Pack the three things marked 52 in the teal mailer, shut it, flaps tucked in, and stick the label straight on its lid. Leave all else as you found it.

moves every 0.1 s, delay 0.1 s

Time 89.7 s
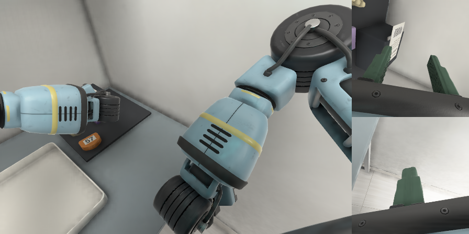C544 R532609297551570549585450484000e552525311 L410592369426528561474404512057e410538281 E489544

L497500509498501506500
hold
L499500500
hold
hold
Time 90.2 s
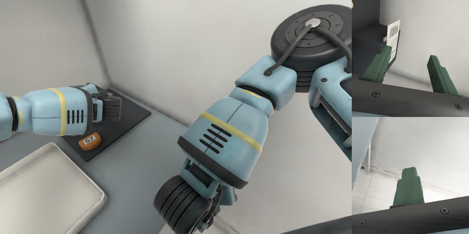C544 R532609298551570549585450484000e552525311 L409592372424524561482403515057e412543283 E489544

hold
L500500499
hold
L500501499
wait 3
L495508503500499500500
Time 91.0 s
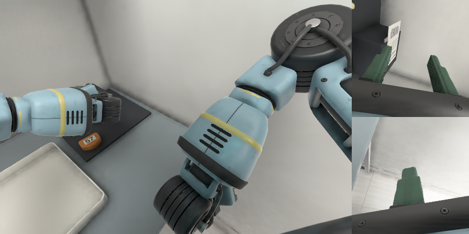C544 R532609298551570549585450484000e552525311 L409592372425524561481403515057e412543282 E489544

L489516505500498500500
L485522507500497500500
L483522509500497500500
L484518509500498500500
L485513509e502519499
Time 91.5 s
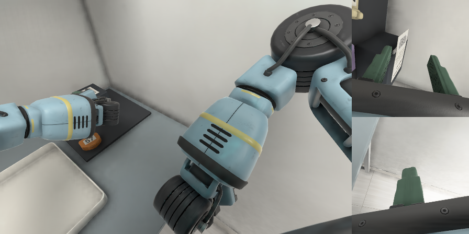C544 R532609298551570549585450484000e552525311 L402601375422524558481403515057e414551283 E489544

L485509510
L484506511500499500500
L486504511
L488504510
hold
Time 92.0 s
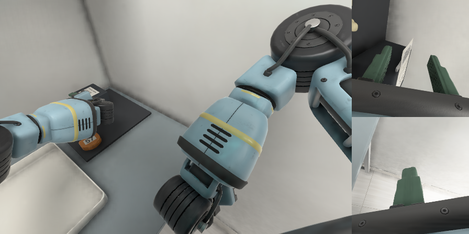C544 R532609298551570549585450484000e552526311 L394606381421524556480403514057e417559283 E489544

L498500501
L500500500500501500500
L500500500500501500460
L500500500500500500460
L500500500500500500460
